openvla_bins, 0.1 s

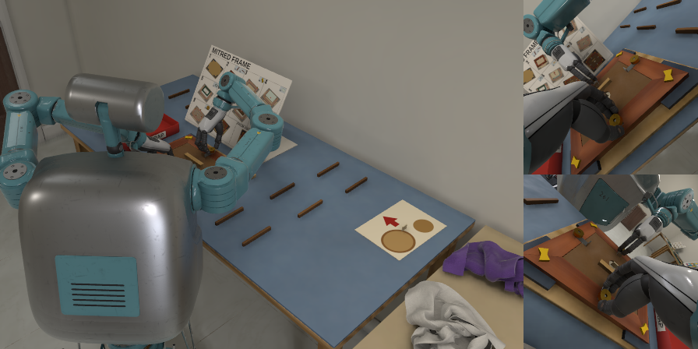R -170 -91 1708, -2 81 58, -77 36 -52, 24, tips 15 27 124, 24 66 125, 7 67 125. L -316 -11 1597, -1 82 57, -77 36 -52, 25, tips 16 -27 124, 24 -67 125, 7 -67 126. Base. Camera 973, 0 -81 -58

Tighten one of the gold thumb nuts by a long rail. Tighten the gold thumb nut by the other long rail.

127 129 129 128 100 108 44 128 127 128 128 128 128 128 128 128 128 129 129 128 101 107 40 128 128 128 128 128 128 128 128 128 128 128 128
